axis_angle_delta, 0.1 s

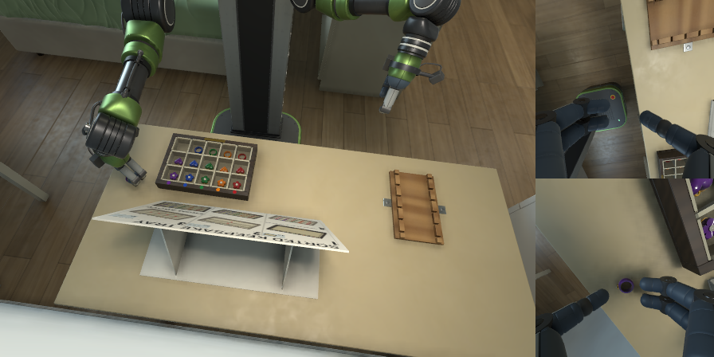R 526 -269 22, 0 0 -100, 43 90 -1, 37, tips 0 -28 130, 12 26 130, -12 26 131. L 322 380 171, 0 0 -100, 96 -30 0, 36, tips 0 27 129, 12 -26 131, -12 -26 131. Base. Camera 876 128 730, -48 -3 -88, -11 99 3

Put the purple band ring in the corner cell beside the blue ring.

right position: 0.2 -0.1 -0.4; rotation: 0.24 0.00 0.97 2.1; gripper: 3.7; thumb: 0.0 0.0 0.0; index: 0.0 0.0 0.0; middle: 0.0 0.0 0.0
left position: 0.0 0.0 0.0; rotation: 0.71 -0.15 -0.69 0.2; gripper: 3.6; thumb: 0.0 0.0 0.0; index: 0.0 -0.1 0.0; middle: 0.0 0.0 0.0
base: 0.0 0.0 0.0
